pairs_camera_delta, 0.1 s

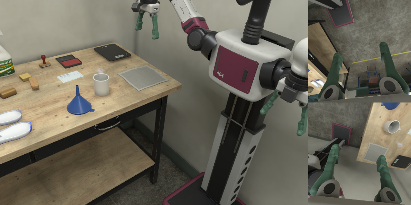R -30 -294 1117, -7 81 58, -64 -48 60, 100. L 370 51 778, -7 81 58, 64 48 -60, 100. Camera 792, 7 -81 -57

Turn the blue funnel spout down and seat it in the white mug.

R: grip=-40
